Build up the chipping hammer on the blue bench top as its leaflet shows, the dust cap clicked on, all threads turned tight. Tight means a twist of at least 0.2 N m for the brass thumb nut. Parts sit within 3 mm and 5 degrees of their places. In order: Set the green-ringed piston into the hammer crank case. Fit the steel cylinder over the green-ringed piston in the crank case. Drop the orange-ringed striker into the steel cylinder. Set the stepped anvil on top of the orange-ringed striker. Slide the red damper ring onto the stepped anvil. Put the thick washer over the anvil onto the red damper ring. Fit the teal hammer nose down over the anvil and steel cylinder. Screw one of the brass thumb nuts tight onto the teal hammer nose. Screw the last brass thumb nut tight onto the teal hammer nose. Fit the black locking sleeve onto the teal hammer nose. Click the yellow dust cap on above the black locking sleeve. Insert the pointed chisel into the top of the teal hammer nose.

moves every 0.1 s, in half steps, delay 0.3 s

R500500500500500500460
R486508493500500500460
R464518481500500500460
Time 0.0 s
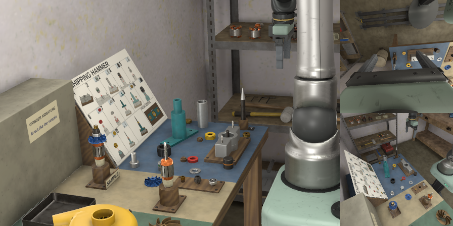C520 R581626688500600500464500407110e583541601

R441530468500500500469
R425538460
R416542457
R414544454
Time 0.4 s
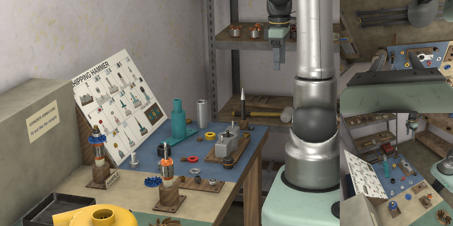C520 R574630684500600500464500407046e582540599

R416544455
R414542454
R414542454
R414544454
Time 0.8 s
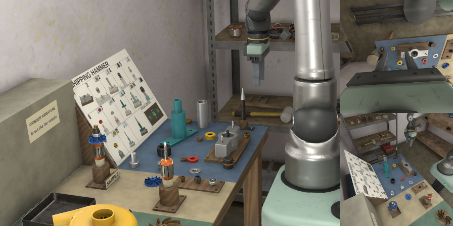C520 R555640674500600500464500407046e579540597

R416544457
R416544457
R414544454
R414544454
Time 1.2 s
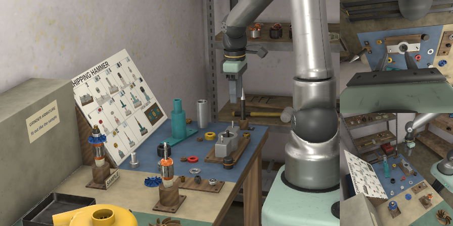C520 R536649664500600500464500407046e575541600

R414544456
R416542457e467518545
R416542455
R416544455
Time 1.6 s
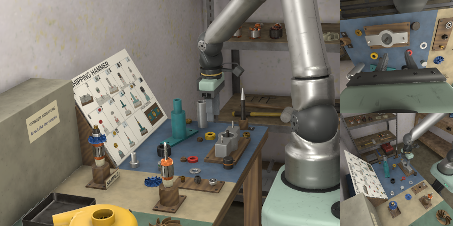C520 R517659654500600500463500407046e569543608

R414544454
R414542456
R421540459
R433536463
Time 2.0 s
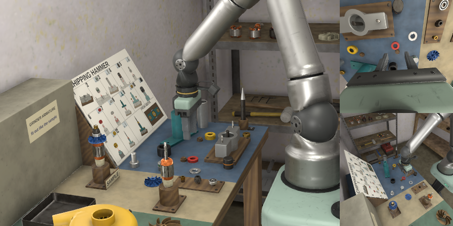C520 R498669644500600500464500407046e558548617

R450526474
R466516483
R480510491
hold
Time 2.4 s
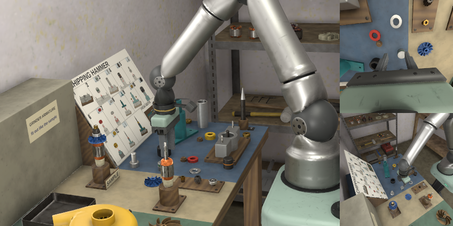C520 R483677636500600500464500407046e546554620

hold
hold
hold
R503522499
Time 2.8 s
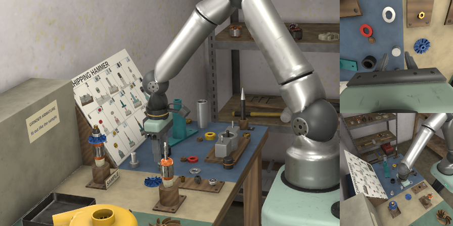C520 R481678635500600500464500407046e544556621

R503542499
R500540500
R500526500
R500512500
R500504500
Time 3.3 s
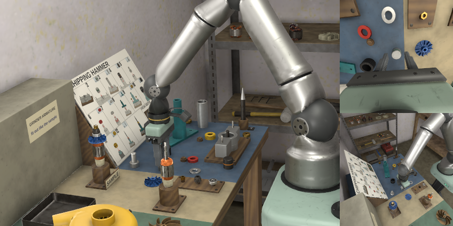C520 R481684635500600500464500407046e540558623

hold
hold
R500500500500500500460
R500500500500500500460
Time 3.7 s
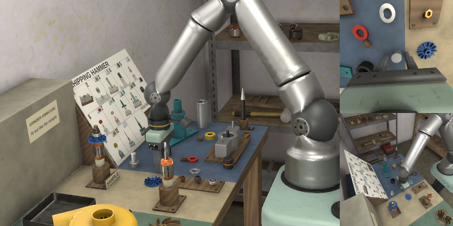C520 R481686635500600500464500407046e539559623

R500500500500500500465
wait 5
R513478507
R529456515
R554450528
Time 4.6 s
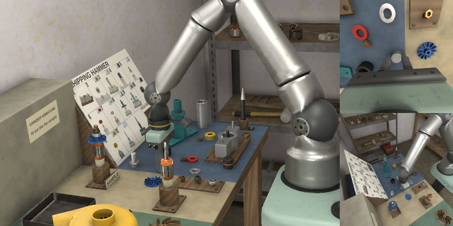C520 R481686635500600500464500407029e539559623

R575454540
R588458544
R590462545e570472483
R588466544e564476481
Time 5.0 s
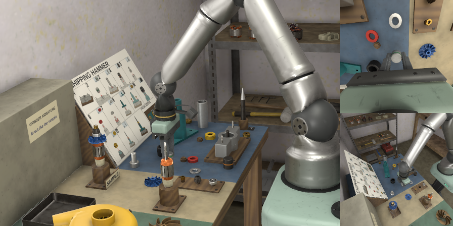C520 R488679638500600500464500407029e547554621

R589466547
R589466547
R588470544
R579478541
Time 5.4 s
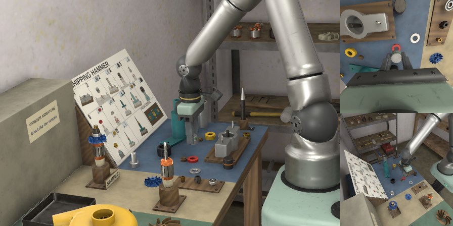C520 R510669649500600500464500407029e566546615

R566488534
R543502522
R522512510
R509510505
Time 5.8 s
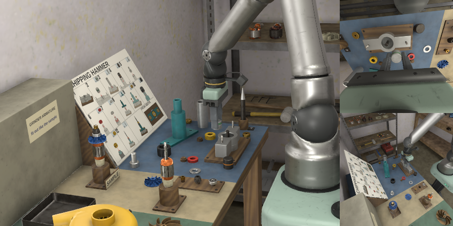C520 R528663659500600500464500407029e574543610

hold
R500500500
hold
R500502500
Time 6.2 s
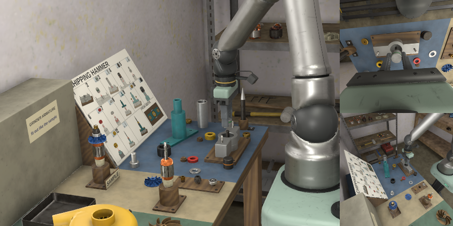C520 R533665661500600500464500407029e574544611

R500510500
R500518500
R500520500
R500518500
R500518500
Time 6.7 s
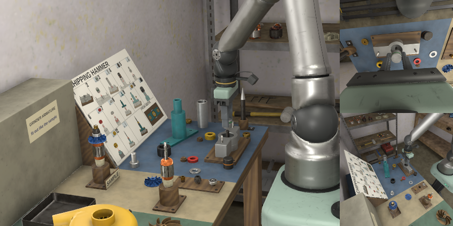C520 R533667661500600500464500407029e574544613

R500518500
R500512500
hold
hold
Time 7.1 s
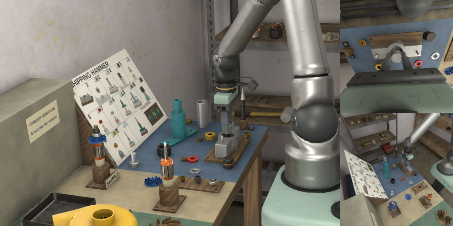C520 R533670661500600500464500407029e573545615

R500500500500500500513
hold
hold
hold
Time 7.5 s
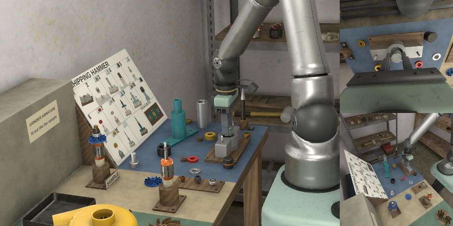C520 R533672661500600500464500407031e573546616

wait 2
R499474502500500500512
R496448511
R486446544
R476462579
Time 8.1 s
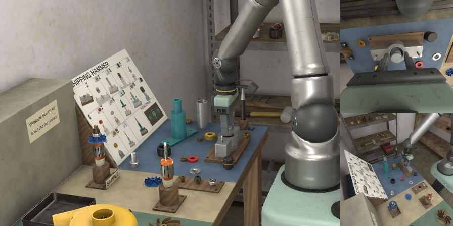C520 R533670662500600500464500407054e573545615

R471478598
R471490600e494536576
R469498599
R470500602
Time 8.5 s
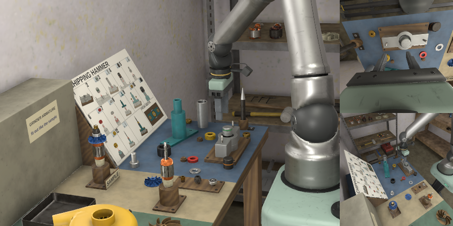C520 R529661673500600500464500407054e573545616

R468502601
R469502597
R473502586
R478500573
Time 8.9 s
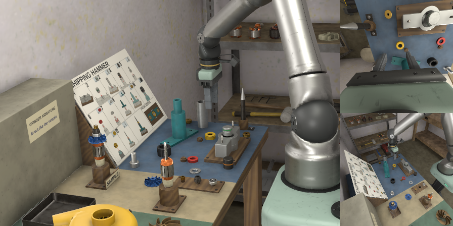C520 R521660699500600499464500407054e570557637

R485500554
R490500535
R495500515
R499500504
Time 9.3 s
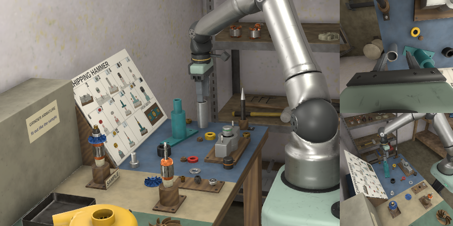C520 R516660715500600499464500407054e565567647

hold
hold
R500518500
R500536500
R499542502
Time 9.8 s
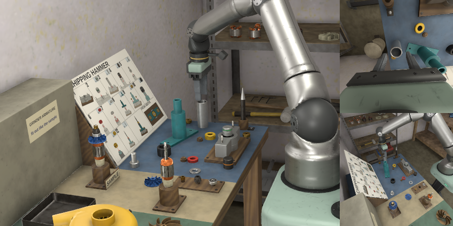C520 R516660717500600500464500407054e565568649

R500538500
R500530500
R500518500
R500508500
